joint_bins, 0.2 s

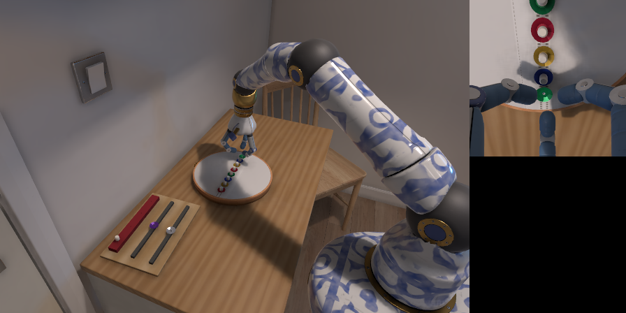R joints 18 55 -20 70 20 56 -19, 578 -286 54, 3 -1 -100, 93 -37 4, 26, tips 0 -21 132, 18 10 132, -18 10 132. Torso joints 522. Base. Camera 204 462 626, 38 -72 -58, -88 -48 3

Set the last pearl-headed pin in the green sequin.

109 100 126 171 133 91 123 46 128 128 128 128 128 128 128 128 128 126 128 128 128
